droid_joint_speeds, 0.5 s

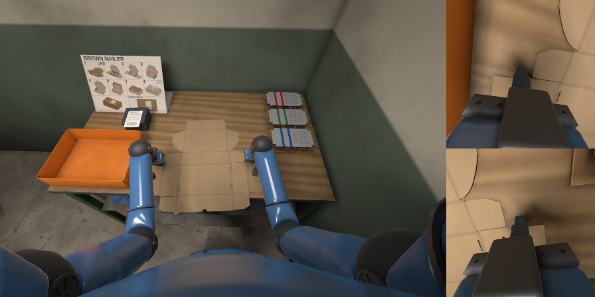R joints -6 10 91 -2 -85 7, 555 -168 835, 28 0 -96, -1 -100 0, 0. L joints 9 11 90 3 -84 -9, 561 280 836, 29 0 -96, -1 -100 0, 0. Torso joints 712. Base. Head -3 56. Camera 100 -3 1626, 56 -3 -83, -5 -100 0

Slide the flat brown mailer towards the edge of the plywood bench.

[0.02, 0.08, -0.09, 0.06, -0.09, -0.23, 1.00, 0.00, -0.19, 0.26, -0.06, -0.18, 0.22, 1.00, 0.000, 0.000, 0.000, 0.000, 0.00, 0.00]
